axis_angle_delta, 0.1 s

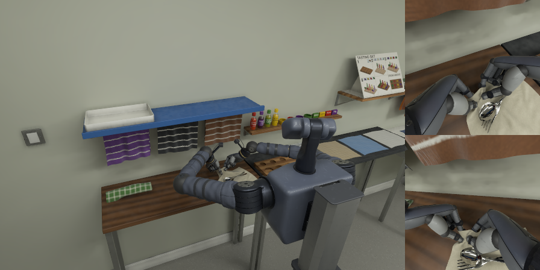R 615 68 917, -28 68 -68, 95 8 -31, 0, tips 15 42 122, 17 53 124, 6 45 63, -10 43 56, -22 42 51. L 609 99 904, -33 -48 -81, -94 7 34, 0, tips 12 -42 125, 17 -51 126, 6 -44 64, -10 -41 57, -21 -40 52. Base. Camera -568 616 1816, 84 -29 -45, -32 -95 -1

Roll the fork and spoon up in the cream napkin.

right position: 0.6 0.0 -0.6; rotation: -0.69 0.70 0.19 2.7; gripper: 0.0; thumb: 0.3 2.4 -1.2; index: 0.5 -2.4 -1.3; middle: 0.0 0.0 0.0; ring: 0.0 0.0 0.0; little: 0.1 -0.1 0.1
left position: 0.6 0.1 -0.4; rotation: -0.34 0.80 0.50 1.6; thumb: 0.7 -3.2 -1.6; index: 0.6 3.2 -1.8; middle: 0.0 0.0 -0.1; ring: -0.1 0.0 0.0; little: 0.0 -0.1 -0.1
base: 0.0 0.0 0.0
